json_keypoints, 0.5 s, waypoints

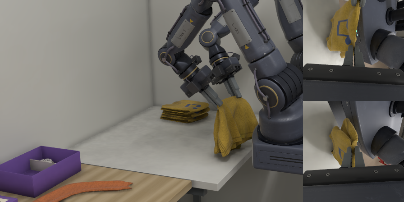R 265 -6 963, -52 26 -81, -80 18 57, 6. L 290 102 961, -60 -24 -76, -80 18 57, 3. Base. Camera -308 1589 1362, 48 -85 -23, -87 -48 -5
{"right": {"points": [327.6, -37.9, 1060.4, 275.3, -8.6, 955.6, 254.4, -3.8, 970.7]}, "left": {"points": [362.3, 130.0, 1052.8, 281.0, 103.6, 967.8, 299.1, 99.5, 954.8]}, "base": [0.0, 0.0, 0.000]}

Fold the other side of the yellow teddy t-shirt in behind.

{"right": {"points": [364.1, -46.4, 1038.5, 312.3, -17.1, 933.4, 290.7, -12.2, 948.9]}, "left": {"points": [398.8, 121.5, 1031.8, 318.6, 94.8, 946.0, 334.6, 91.2, 934.6]}}
